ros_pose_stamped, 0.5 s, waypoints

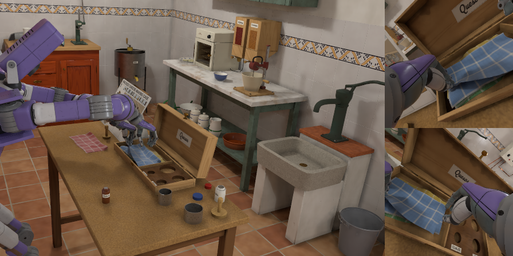R 648 -86 123, 0 0 -100, 100 -1 0, 19, tips 15 30 125, 21 64 125, 4 64 126, -13 64 121. L 638 100 49, 9 0 -100, -99 -5 -9, 0, tips 13 -43 124, 21 -49 125, 3 -50 125, -13 -47 122. Base. Camera -56 -1684 877, 48 80 -35, 87 -49 8
right_pose: {position: {x: 0.6481, y: -0.0857, z: 0.1226}, orientation: {x: 0.710, y: 0.704, z: 0.000, w: 0.001}}
right_gripper: {position: 0.0191}
right_thumb: {thumb_x: 0.0150, thumb_y: 0.0298, thumb_z: 0.1247}
right_index: {index_x: 0.0210, index_y: 0.0635, index_z: 0.1254}
right_middle: {middle_x: 0.0036, middle_y: 0.0642, middle_z: 0.1257}
right_ring: {ring_x: -0.0126, ring_y: 0.0645, ring_z: 0.1213}
left_pose: {position: {x: 0.6380, y: 0.0999, z: 0.0486}, orientation: {x: -0.725, y: 0.687, z: -0.032, w: 0.030}}
left_gripper: {position: 0.0000}
left_thumb: {thumb_x: 0.0129, thumb_y: -0.0433, thumb_z: 0.1241}
left_index: {index_x: 0.0213, index_y: -0.0486, index_z: 0.1251}
left_middle: {middle_x: 0.0028, middle_y: -0.0497, middle_z: 0.1252}
left_ring: {ring_x: -0.0128, ring_y: -0.0471, ring_z: 0.1217}
base: {forward: 0.0000, left: 0.0000, turn_left: 0.000}

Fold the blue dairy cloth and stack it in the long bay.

right_pose: {position: {x: 0.6486, y: -0.0859, z: 0.1224}, orientation: {x: 0.707, y: 0.707, z: -0.001, w: 0.001}}
right_gripper: {position: 0.0193}
right_thumb: {thumb_x: 0.0150, thumb_y: 0.0295, thumb_z: 0.1242}
right_index: {index_x: 0.0210, index_y: 0.0635, index_z: 0.1255}
right_middle: {middle_x: 0.0036, middle_y: 0.0641, middle_z: 0.1258}
right_ring: {ring_x: -0.0130, ring_y: 0.0649, ring_z: 0.1221}
left_pose: {position: {x: 0.6268, y: 0.0982, z: 0.0565}, orientation: {x: -0.726, y: 0.687, z: -0.028, w: 0.030}}
left_thumb: {thumb_x: 0.0195, thumb_y: -0.0757, thumb_z: 0.1068}
left_index: {index_x: 0.0187, index_y: -0.0300, index_z: 0.1160}
left_middle: {middle_x: 0.0047, middle_y: -0.0399, middle_z: 0.1202}
left_ring: {ring_x: -0.0128, ring_y: -0.0473, ring_z: 0.1217}
base: {forward: 0.0000, left: -0.0002, turn_left: 0.000}
